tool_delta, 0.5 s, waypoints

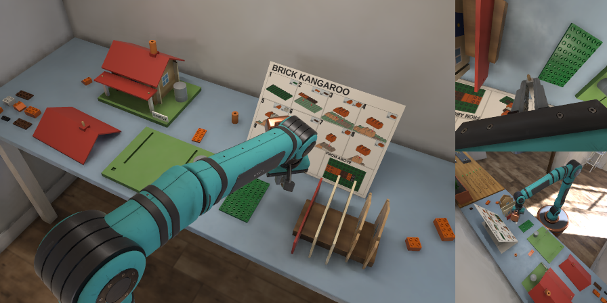R 152 878 694, -3 98 21, -99 0 -15, 11. Base. Camera 977, 0 74 68, 100 0 0

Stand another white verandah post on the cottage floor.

R433670460533519451489 B500500500
